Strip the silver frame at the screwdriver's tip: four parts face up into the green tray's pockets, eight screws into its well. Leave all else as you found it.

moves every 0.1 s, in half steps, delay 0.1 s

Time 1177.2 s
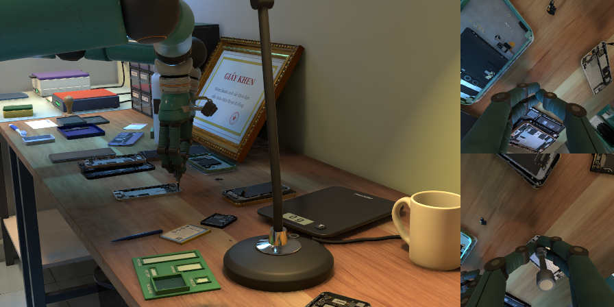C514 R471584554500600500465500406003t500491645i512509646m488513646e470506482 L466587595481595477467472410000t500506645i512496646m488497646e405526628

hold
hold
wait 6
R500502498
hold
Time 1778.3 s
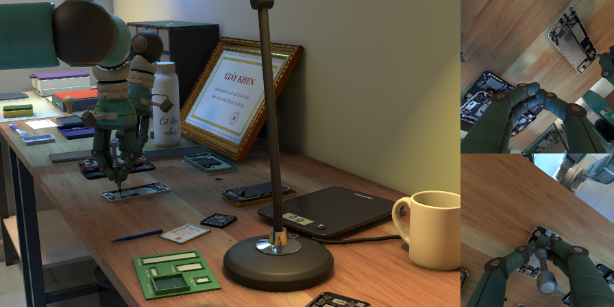C514 R442584547500600500412500547004t500490645i512509646m488513646e448513474 L442583586480595477467471410000t500506645i512496646m488497646e382523619

Rt500520490i500490496m500479490
Rt500521489m500478490
Rm500478489
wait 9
R498500500
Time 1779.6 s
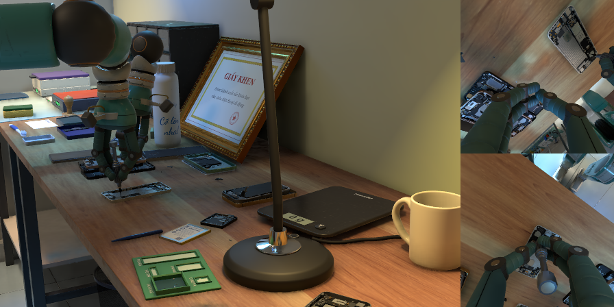C514 R442584547500600500412500547003t500491645i512509646m488513645e448513474 L442583586480595477467471410000t500506645i512496646m488497646e382523619

R498496500
R500496500t500518491i500492497m500480491
Rt500514493i500495498m500483492
hold
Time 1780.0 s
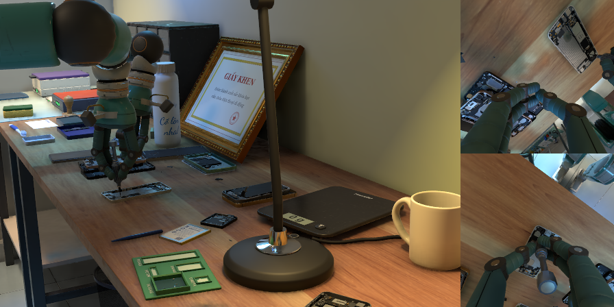C514 R442584547500600500412500547004t500490645i512509646m488513645e448513474 L442583586480595477467471410000t500506645i512496646m488497646e382523619

R500498502
R500500502
R500502502
R500506500
hold
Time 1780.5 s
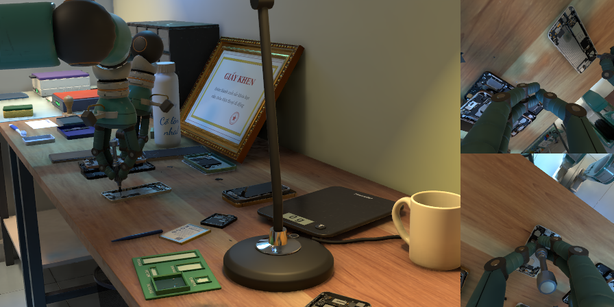C514 R442584547500600500412500547004t500490645i512509646m488513645e448513474 L442583586480595477467471410000t500506645i512496646m488497646e382523619

R500504500
hold
R500504500t500515492i500494497m500482492
Rt500518491i500492497m500480491
Rt500520490i500490496m500479490
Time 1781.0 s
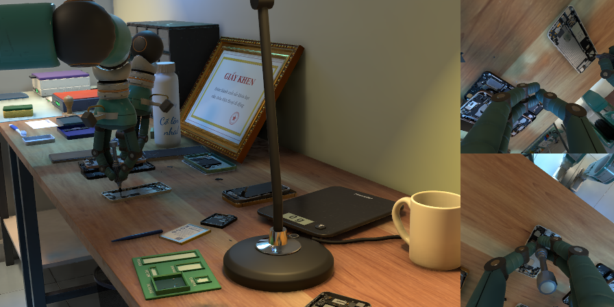C514 R442584547500600500412500547003t500490645i512509646m488513645e448513474 L442583586480595477467471410000t500506645i512496646m488497646e382523619

Rt500521489m500478490
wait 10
R500500500
R500496500
R500488500
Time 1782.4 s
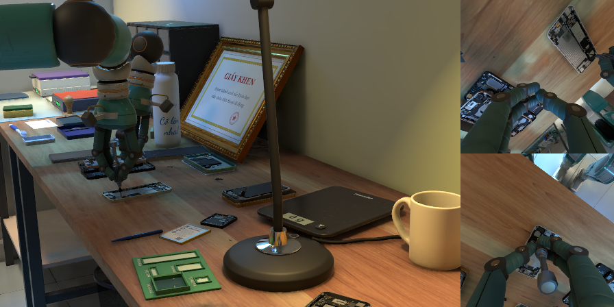C514 R442584547500600500412500547003t500491645i512509646m488513645e448513474 L442583586480595477467471410000t500506645i512496646m488497646e382523619

R500480500500508500500t500515493i500494498m500481492
R498484500500544500500t500514493i500495498m500482492
R496494501500584500500e500492498
R496500501500604500500
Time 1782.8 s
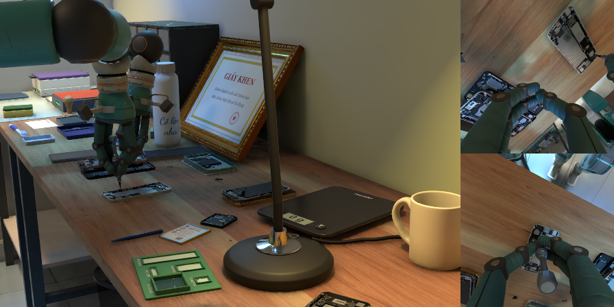C514 R442581547500600500431500572004t500490645i512509646m488513646e447511474 L442583586480595477467471410000t500506645i512496646m488497646e382523619

R498500500500610500500t500516492i500493497m500481491
R496500503500610500500t500519490i500491496m500479490e500500502
R496500503500608500500t500521489i500489495m500477489
R499500504500610500500e499494506
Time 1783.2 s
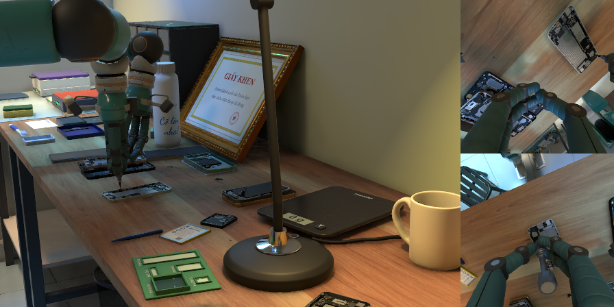C514 R441581548500600500504500600003t500491645i512509646m488513646e447511474 L442583586480595477467471410000t500506645i512496646m488497646e382523619

R499500504500610500500
R499500504500610500500t500520489
R501502504500608500500 L500502500
R503500504500608500500e500498502
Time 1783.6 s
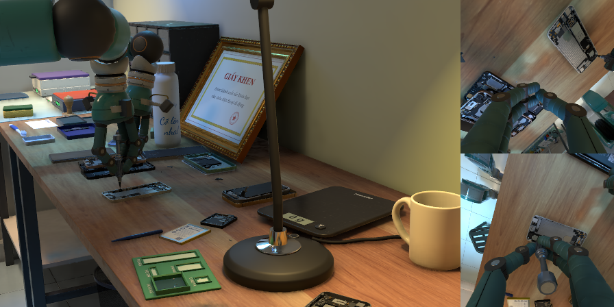C514 R441582549500600500574501567003t500491645i512509646m488513645e447511475 L442583586480595477467471410000t500506645i512496646m488497646e382523619

R501500504500602500500
R500498502500566498500
hold
Rt500518491i500492497m500479491
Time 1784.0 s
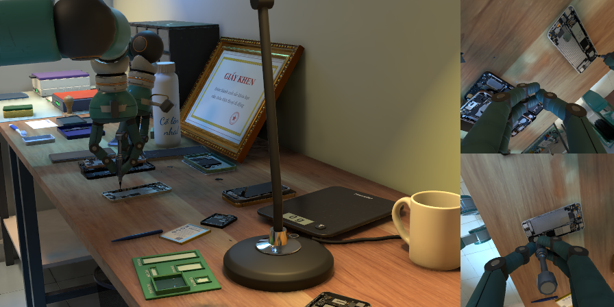C514 R441581549500600499597500524003t500491645i512509646m488513645e447511476 L443583586480595477467471410000t500506645i512496646m488497646e382523619

Rt500514493i500495498m500482492
hold
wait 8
R502500502500544500500
R504500501502588500500e500496498
